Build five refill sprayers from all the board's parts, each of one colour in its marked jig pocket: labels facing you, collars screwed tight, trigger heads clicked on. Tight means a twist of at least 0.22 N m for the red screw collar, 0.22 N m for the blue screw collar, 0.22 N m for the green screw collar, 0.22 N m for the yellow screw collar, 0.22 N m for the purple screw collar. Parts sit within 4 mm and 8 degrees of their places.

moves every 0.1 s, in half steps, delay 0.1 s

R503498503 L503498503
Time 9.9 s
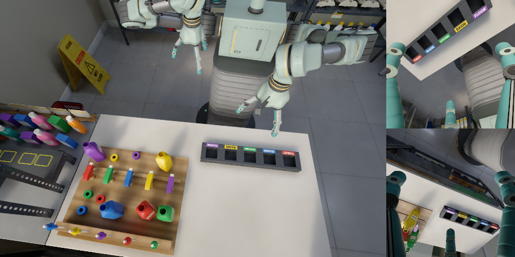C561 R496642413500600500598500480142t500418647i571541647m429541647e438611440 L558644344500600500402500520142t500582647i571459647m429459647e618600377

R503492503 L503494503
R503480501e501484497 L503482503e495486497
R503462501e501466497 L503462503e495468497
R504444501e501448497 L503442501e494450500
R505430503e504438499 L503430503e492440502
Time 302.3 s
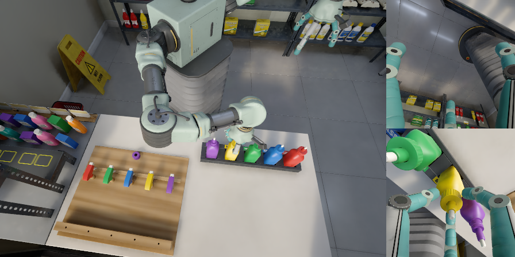C561 R540683332500600500406500465042t500471647i525514646m475514647e473614315 L604620409500600500431500428142t500582647i571459647m429459647e612576478

R498496502502354500500
R498496502502352500500
R498496502500352500500
R498496502500352500500
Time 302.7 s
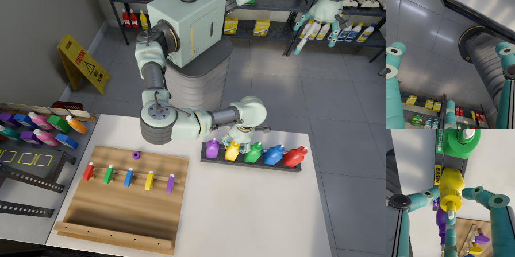C561 R540683333500600500472500404042t500471647i525514646m475514647e474608316 L604620409500600500431500428142t500582647i571459647m429459647e612576478

R498498502500352500500
R498496502500352500500
R498498502500360500500
R498496502500398500500
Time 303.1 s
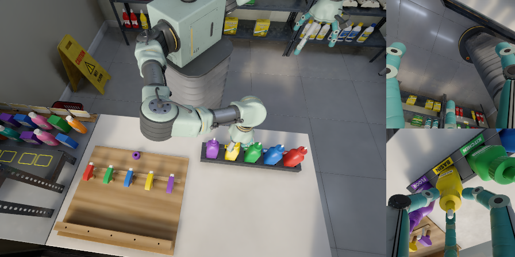C561 R540683333500600500543500410042t500471647i525514646m475514647e474606316 L604620409500600500431500428142t500582647i571459647m429459647e612576478

hold
hold
hold
hold
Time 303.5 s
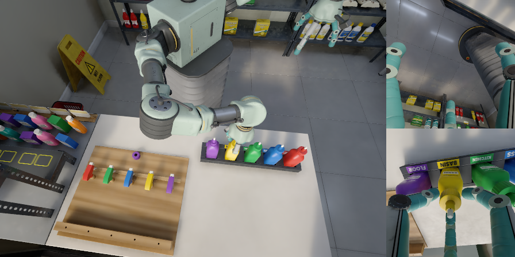C561 R540683333500600500571500429042t500471647i525514646m475514647e474604317 L604620409500600500431500428142t500582647i571459647m429459647e612576478

hold
Rt500505500i496498500m504497500
R500498502500504500500
R500498502500506500500t500505500m504497500
R498498502500510500500t500504500i496498500m504498500
R498498502500510500500t500502500i499500500m502499500
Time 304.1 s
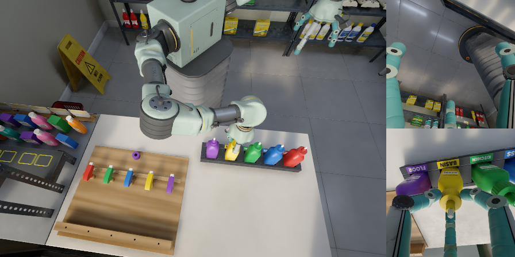C561 R540683333500600500569500428034t500475647i522513646m478512647e475604317 L604620409500600500431500428142t500582647i571459647m429459647e612576478

R498500502500510500500t500508496i491495496m510494495
R498502502500528500500t500514493i483490491m518489490
R498502500500560500500t500515493i481489490m519488489
R498500500500592500500i482490491
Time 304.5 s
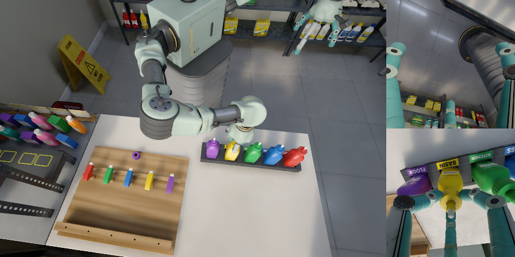C561 R540683333500600500562500421030t500478646i521511646m481512646e474605316 L604620409500600500431500428142t500582647i571459647m429459647e612576478

R498500502500610500500i481492491m517488491
R498500502500616500500m516488491
R498500502500618500500
R498500502498618500500t500515493i480491490m518487490
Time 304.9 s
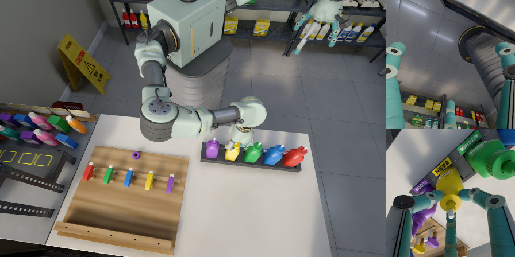C561 R540683333500600500515500401030t500478646i521511646m481512646e474607316 L604620409500600500431500428142t500582647i571459647m429459647e612576478

R498502502498618500500m517487490
R498502502498618500500t500517492i478490488m520486488
R498500502500618500500t500515494i480491491m517487491
R498500502500618500500t500517493i478490489m520485489
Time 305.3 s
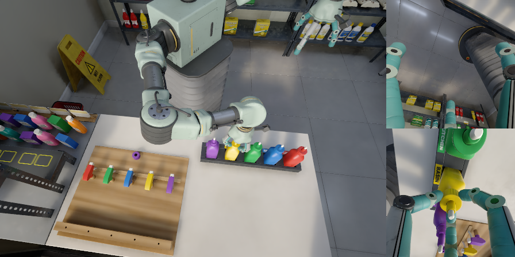C561 R540683333500600500451500413029t500478646i520511645m481512646e473610316 L604620409500600500431500428142t500582647i571459647m429459647e612576477

R498500500500618500500t500519491i476488486m522484486
R498502500500618500500t500520490i475487485m523483485
R498500500498618500500
R498500502498620500500i475488486
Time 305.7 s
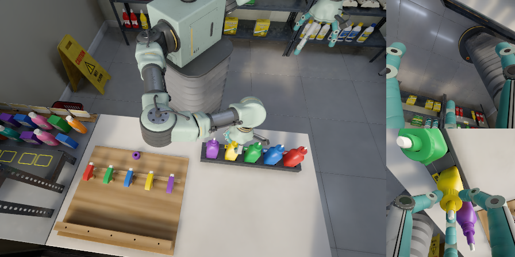C561 R540683333500600500408500461029t500478646i520511645m481512646e473613315 L604620409500600500431500428142t500582647i571459647m429459647e612576477

R498500502498620500500
R500502502500618500500
R498500502500618500500
R498500502500618500500
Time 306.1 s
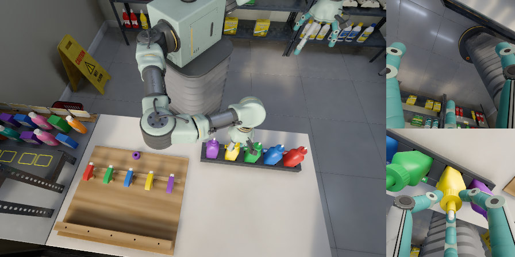C561 R540683332500600500404500527029t500478646i520511645m481512646e472617315 L604620409500600500431500428142t500582647i571459647m429459647e612576477

R498500502500618500500
R498502502500618500500
R500502502500618500500
R498500502500608500500
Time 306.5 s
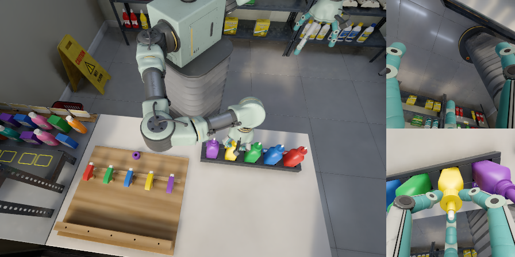C561 R540684332500600500440500580029t500478646i521510645m482513645e472621315 L604620409500600500431500428142t500582647i571459647m429459647e612576477

R498500502500594500500i472493486m518479486
R498502502500572500500i470496486m515477487
R496502502500552500500i468499486m513475487
R498498502500490500500i467500486m512473487
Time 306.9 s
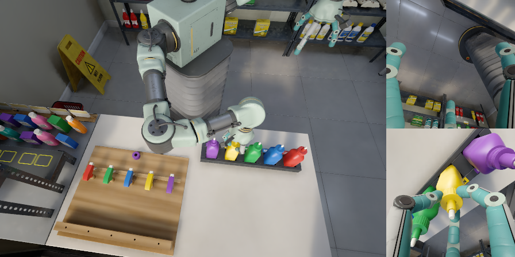C561 R541684332500600500494500600029t500479645i524504645m488517644e472625315 L604620409500600500431500428142t500582647i571459647m429459647e612576478

Rt501519491i466502486m511471487
hold
Rt501519490i467501485m512471485
hold
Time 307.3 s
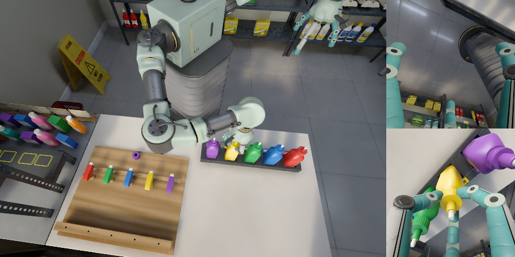C561 R540684333500600500486500599028t500478646i522506645m485515645e472624315 L604620409500600500431500428142t500582647i571459647m429459647e612576478

Rt501514494i477496490m514481490
R500496502t500504498i493500498m504494498
Rt500499500i501500500m500501500
R498496502t500498500i501502500m498501500
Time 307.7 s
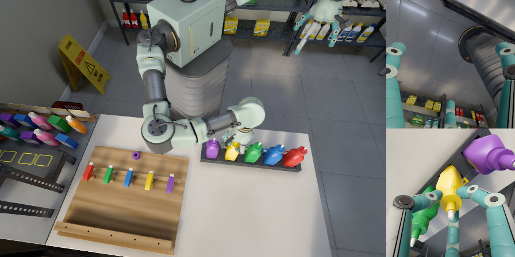C561 R540684333500600500485500599031t500477646i524506645m485516645e472624315 L604620409500600500431500428142t500582647i571459647m429459647e612576477

Rt500497500i502503500m496501500
R496496502t500497500
hold
R498496502i500502500m497500500
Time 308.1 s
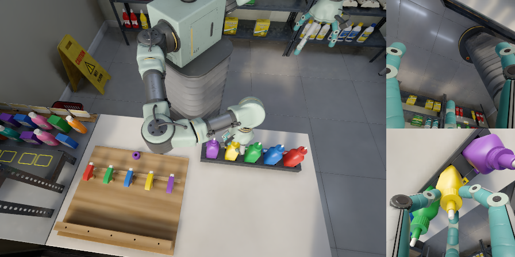C561 R540683333500600500486500599036t500474646i526508645m482517645e472624315 L604620409500600500431500428142t500582647i571459647m429459647e612576477

Rt500498501i499503501m496499501
Ri499504501m495498501
Rt500499501i499504501m497497501
Rt500505500i495501501m502495501
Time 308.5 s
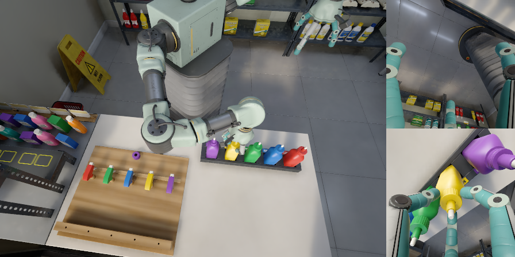C561 R540683333500600500486500599040t500472647i525512646m477516646e472624315 L604620409500600500431500428142t500582647i571459647m429459647e612576478

R498498502
Rt500505500i496498500m504497500
R498500502t500502499i497498499m503498499
Rt500506497i492495496m508496496
Rt500510496i487492494m513493494
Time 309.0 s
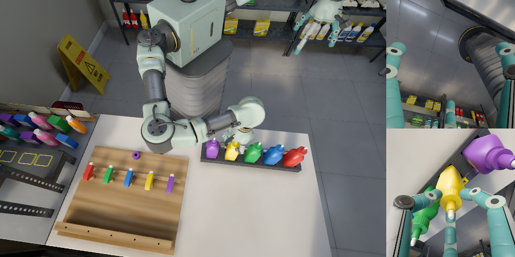C561 R540683332500600500486500599033t500476647i522513647m479512647e472624315 L604620409500600500431500428142t500582647i571459647m429459647e612576478

R498498502500494500500t500511495i486492493m513492493
R498498502500482500500t500510496
R498498502500474500500
R498496502500468500500t500508497i489494495m510495495
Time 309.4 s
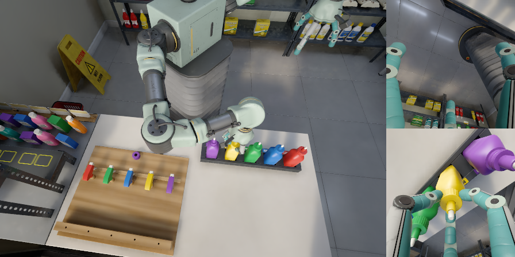C561 R540684333500600500481500598030t500478646i520512646m480511646e472624315 L604620409500600500431500428142t500582647i571459647m429459647e612576478

R498496502500474500500i490494496m510495496
hold
R500498502500492500500
hold
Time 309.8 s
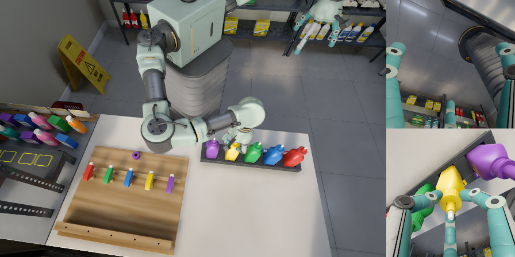C561 R540684333500600500468500595030t500478646i520512646m480511646e472623315 L604620409500600500431500428142t500582647i571459647m429459647e612576478

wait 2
R498496502t500505498i493495497m508496497
Rt500502499i498499499m502499499
Rt500499500i501500500m499500500
R498496502t500498500i502501500m498501500
Rt500497500i503502500m497502500
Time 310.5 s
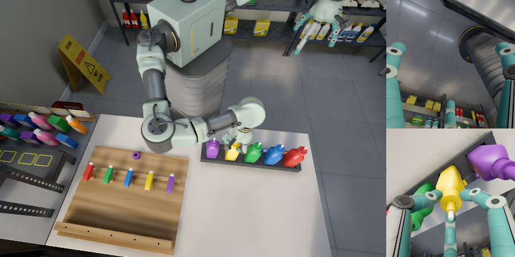C561 R540683333500600500467500594033t500476646i522513646m478512646e472623315 L604620409500600500431500428142t500582647i571459647m429459647e612576478

R498490502t500495500i504502500m496502500
R498464502t500487500i511506500m489507500
R496432502t500486500i511506500m488507500
R482394502500496500500i509505500
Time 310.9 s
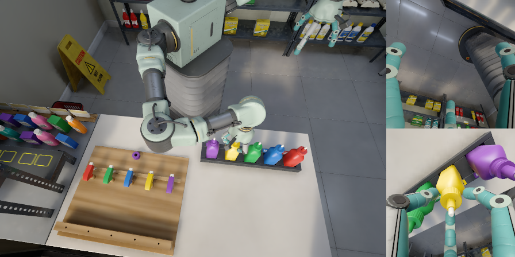C561 R540681332500600500467500594050t500467646i528517646m472516646e472622315 L604620409500600500431500428142t500582647i571459647m429459647e612576478

R460378503500488500500t500495500m495503500
R418414503500474500500
R376470502500460500500
R346524502500452500500
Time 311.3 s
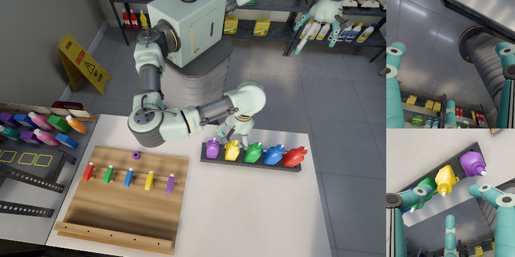C561 R533665333500600500459500591065t500460646i535521646m465520646e467612314 L604620409500600500431500428142t500582647i571459647m429459647e612576478

R336550502500448500500
R336560502500448500500
R338564502500448502500
R338564504500448502500
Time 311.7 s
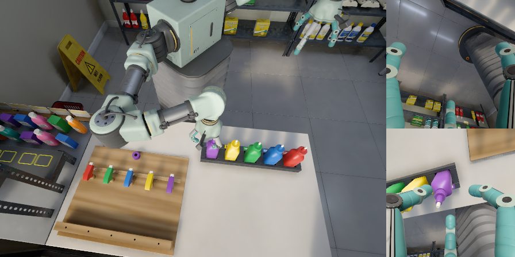C561 R507673332501600500435501576065t500460646i535521646m465520646e442615315 L604620409500600500431500428142t500582647i571459647m429459647e612576478

R338562504500446502500
R338562506500446500500
R338562504500446500500
R338562504500448500500
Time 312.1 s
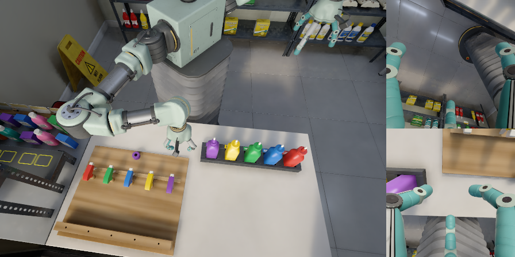C561 R480683332501600500415501553065t500460646i535521646m465520646e413620325 L604620409500600500431500428142t500582647i571459647m429459647e612576477

R338562504500448500500
R340562504500448500500e374504634
R340562504498448502500e392494634
R346560504498448502500e408488629
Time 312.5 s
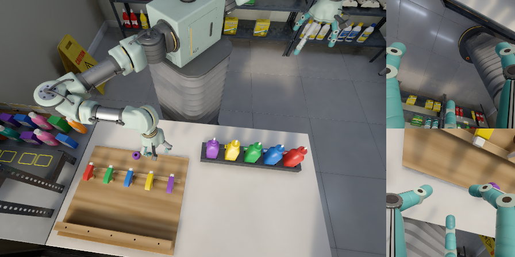C561 R454694332501600500404501527065t500460646i535521646m465520646e388622345 L604620409500600500431500428142t500582647i571459647m429459647e612576477

R356554504498452502500e432482613
R378544502500460500500
R406534503500470500500
R442520501500480500500
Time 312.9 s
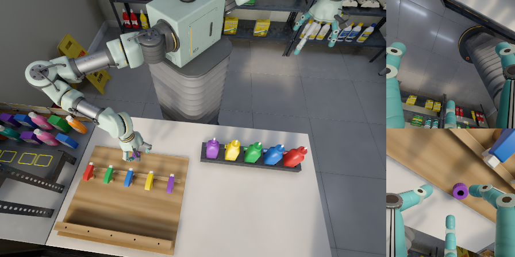C561 R431703333501600500400501501065t500460646i535521646m465520646e375620365 L604620409500600500431500428142t500582647i571459647m429459647e612577477

hold
hold
hold
hold
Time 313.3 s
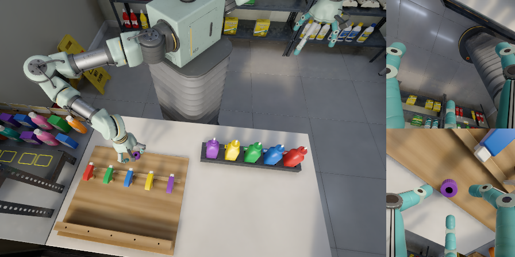C561 R426705333501600500400501494065t500460646i535521646m465520646e373618370 L604620409500600500431500428142t500582647i571459647m429459647e612577477

R500496504
hold
hold
R502496504
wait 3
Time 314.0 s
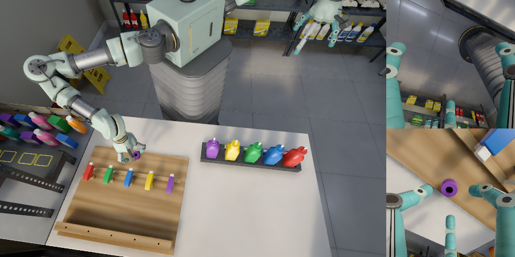C561 R426705333500600500400500495065t500460646i535521646m465520646e373618370 L604620409500600500431500428142t500582647i571459647m429459647e612577477

hold
R502516502t500508500i493496500m507496500
R502536504498498500500t500511500i490494500m510494500
R504552502t500511500i490494500m510494500
R502552504t500511500i490494500m510494500e510520474
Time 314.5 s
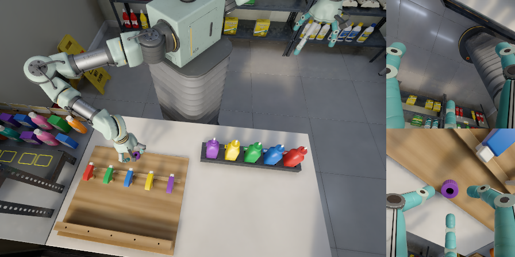C561 R427708333500600500400500494054t500466646i530518646m469517646e374619369 L604620409500600500431500428142t500582647i571459647m429459647e612577477

R502542502t500503500i498499500m502499500e510516476
R500530504t500504499i494496498m507497498e508512482
R500516502t500502500i498498500m503499500e508510490
Rt500504500i497498500m504498500
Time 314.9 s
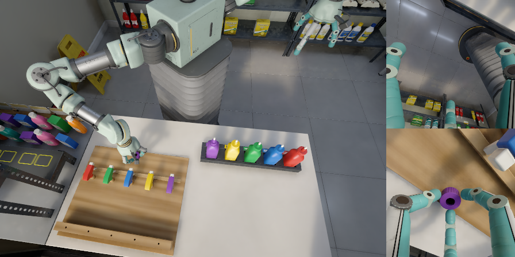C561 R427716333500600500400500494037t500474646i523513646m477513646e375621365 L604620409500600500431500428142t500582647i571459647m429459647e612577477

R500502502t500499500i500500501m500500501
Rt500505498i492496497m508495497
Rt500511495i484491492m515491492
Rt500515494i481489490m519489490
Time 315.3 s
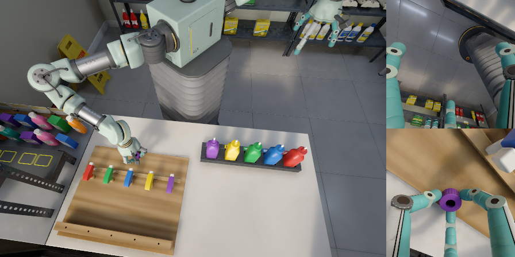C561 R427717333500600500400500494033t500475646i521512646m479512646e375622365 L604620409500600500431500428142t500582647i571459647m429459647e612577477

Rm518490490
R500498504
Ri483490491
hold
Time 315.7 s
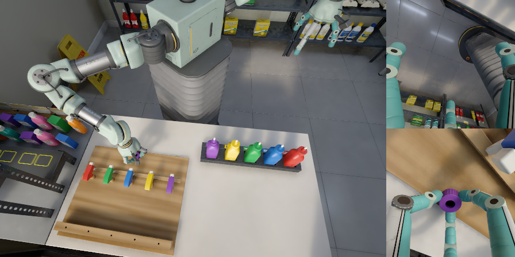C561 R427717333500600499400500494029t500477645i519511645m480511645e375622365 L604620409500600500431500428142t500582647i571459647m429459647e612577477

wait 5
R500500502
hold
hold
R504466502500496502500
R514434502500488502500
R550408501500466500500
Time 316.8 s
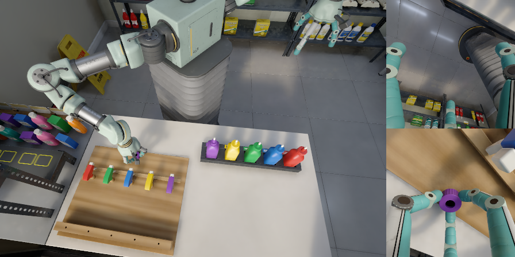C561 R427715333500600500400500493029t500477645i519511645m480511645e375622365 L604620409500600500431500428142t500582647i571459647m429459647e612577477

R588402501500440500500e527486450
R626406502500418500500e553498411
R644412500500404500500e574508387
R652418500500398500500e592516373
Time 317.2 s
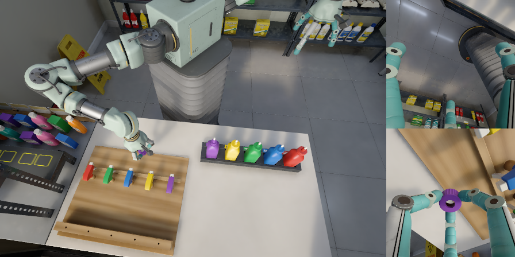C561 R441700332500600499408500461029t500477645i519511645m480511645e378619360 L604619409500600500431500428142t500582647i571459647m429459647e612576477

R652418500500396500500
R652418500500396500500
R652418502500396500500
R654418502500398500500
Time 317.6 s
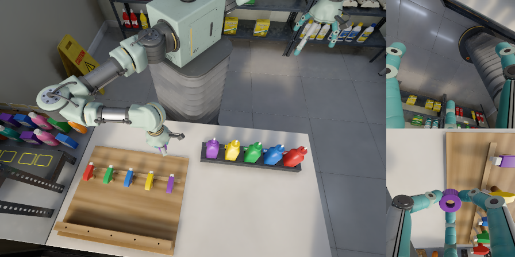C561 R466687332500600499445500416029t500477645i519511645m480511645e394621340 L604620409500600500431500428142t500582647i571459647m429459647e612576477

R654418502500398500500
R654418502500396500500
R654420502500396500500
R648424502500400500500
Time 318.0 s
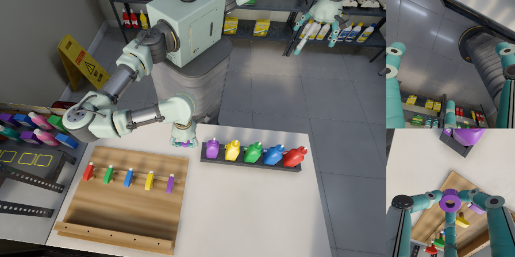C561 R491674331500600500500500400029t500477645i519511645m480511645e419620322 L604620409500600500431500428142t500582647i571459647m429459647e612576477

R636434502500408500500
R606468502500428500500
R570502503500450500500t500513495i484489491m518492491
R536518503
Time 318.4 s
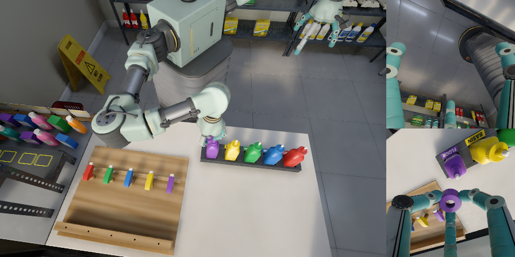C561 R513665331500600500547500412029t500477645i519511645m480511645e443614315 L604620409500600500431500428142t500582647i571459647m429459647e612576477

hold
hold
hold
hold
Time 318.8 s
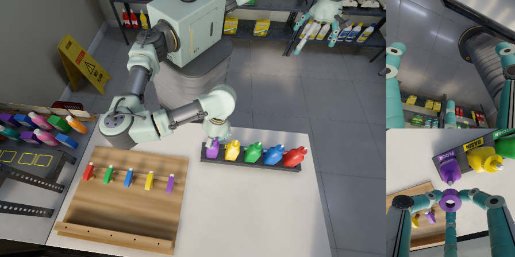C561 R516668331500600500554500416029t500477646i520511645m481511645e448615314 L604620409500600500431500428142t500582647i571459647m429459647e612576478

hold
R506502512498492500500
R510510522498486500500
R512524526500482500500
R510536524500484500500
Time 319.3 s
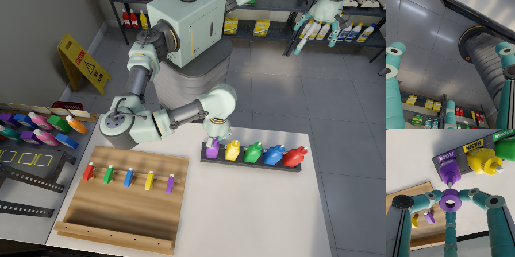C561 R517669333500600499558500418029t500477646i520511645m481511645e450615314 L604620409500600500431500428142t500582647i571459647m429459647e612576477

R506544516
R502546510
R500542504t500513494i483490491m517490491
R498534502
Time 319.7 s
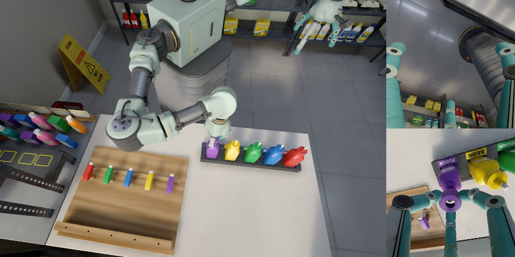C561 R518675335500600500562500422029t500477646i520511645m481511645e451618314 L604620409500600500431500428142t500582647i571459647m429459647e612576477

R498520502
hold
hold
hold
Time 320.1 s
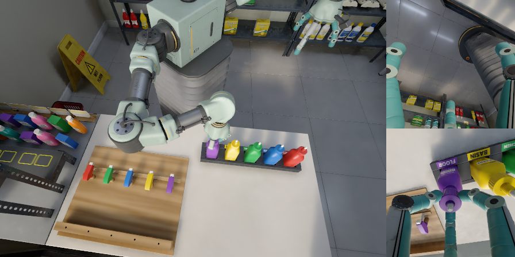C561 R518680335500600500562500422029t500477645i519511645m480511645e451621314 L604620409500600500431500428142t500582647i571459647m429459647e612576477

R500502502500502500500t500517492i478487487m522488487
R500504502500506500500i477487486m523488486
R498506502500516500500t500518492m524487486
R498504502500530500500
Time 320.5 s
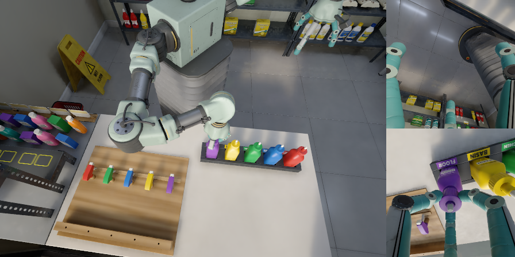C561 R518680335500600500561500421029t500477645i519511645m481511645e451621314 L604620409500600500431500428142t500582647i571459647m429459647e612576477

R498504502500552500500
R500502500500578500500
R500498500498598500500
R500496502498610498500
